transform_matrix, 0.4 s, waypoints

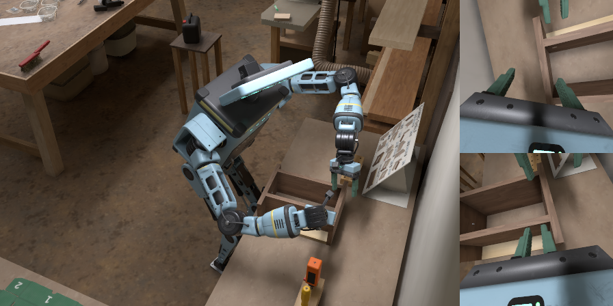R 556 -124 942, -18 69 -70, 97 26 0, 20. L 574 2 970, 26 -30 -92, -94 14 -31, 84. Base. Camera 1030 -1185 2312, -48 55 -68, 78 62 -5
right matrix: -0.176 0.967 -0.185 0.556 0.678 0.255 0.689 -0.124 0.713 -0.004 -0.701 0.942; gripper: 0.020
left matrix: -0.219 -0.941 0.257 0.574 -0.943 0.137 -0.304 0.002 0.251 -0.308 -0.918 0.970; gripper: 0.084
base: 0.000 0.000 0.000

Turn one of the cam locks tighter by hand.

right matrix: -0.180 0.966 -0.184 0.556 0.678 0.257 0.688 -0.124 0.712 -0.001 -0.702 0.942
left matrix: -0.219 -0.941 0.256 0.574 -0.943 0.137 -0.304 -0.001 0.251 -0.308 -0.918 0.893
